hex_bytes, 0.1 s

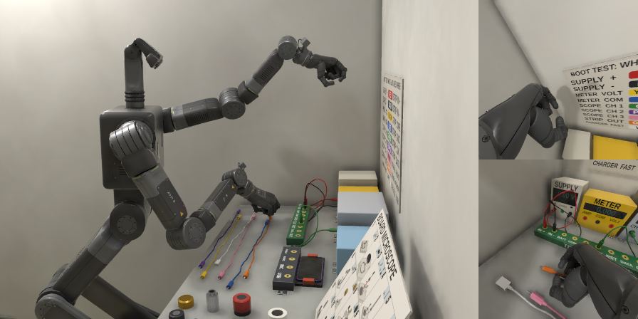R 75 556 1608, 4 87 48, 99 1 -10, 8, tips 17 31 107, 18 63 108, 7 44 75, -10 40 66, -21 39 59. L 346 81 1576, 39 90 -18, -89 33 -32, 8, tips 18 -30 106, 18 -64 108, 6 -43 74, -10 -40 66, -22 -39 59. Base. Camera 1339, -1 21 98, 100 5 0

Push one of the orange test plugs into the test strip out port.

82683186680080081FEA58008008008008008008008008008008008008008008007FC7FE800800800800E8B800800800800800800800800800800800800800800800800800800
